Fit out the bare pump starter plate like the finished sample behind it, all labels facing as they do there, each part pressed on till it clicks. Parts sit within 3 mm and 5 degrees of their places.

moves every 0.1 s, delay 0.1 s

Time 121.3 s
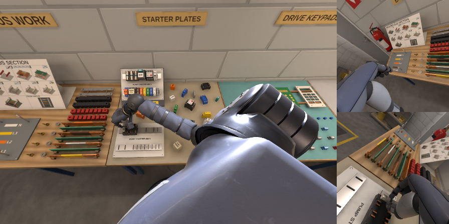C557 R439664328500600500400500497001t515536624i516559625m507545563r490543556l478542551e534626298 L358573247500600500570500428096t515512623i521394624m504394625r487393622l472396602e382575168 E456557

hold
Rt503517494
R500501500500501500500
R500504500501502500500
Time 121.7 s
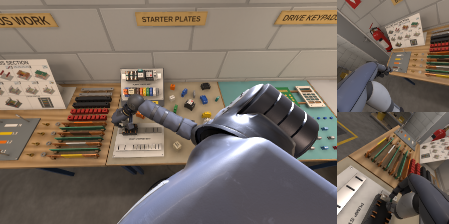C557 R439664329500600500400500497001t515536624i516559625m507545563r490543556l478542551e534626299 L358573247500600500570500428096t515512623i521394624m504394625r487393622l472396602e382576168 E456557

R500506501502504500500
R501507500
R501506500
R500503498
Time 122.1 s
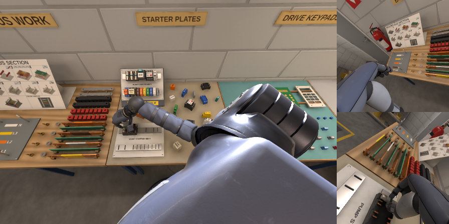C557 R439666329500600502400500501001t516536624i516559625m507545563r490543556l478542551e534627297 L358573247500600500570500428096t515512623i521394624m504394625r487393622l472396602e382576168 E456557

R500501497
R501501496
R501501496t502512496i501488496
Rt501504499i500496499
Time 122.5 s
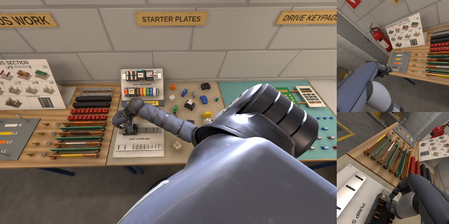C557 R439667328500600502400500501000t515537624i516559625m507545563r490543556l478542551e534627296 L358573247500600500570500428096t515512623i521394624m504394625r487393622l472396602e382576168 E456557

Rt501499500i501501500
Rt501498500i501502500
R500501498t501498500
hold
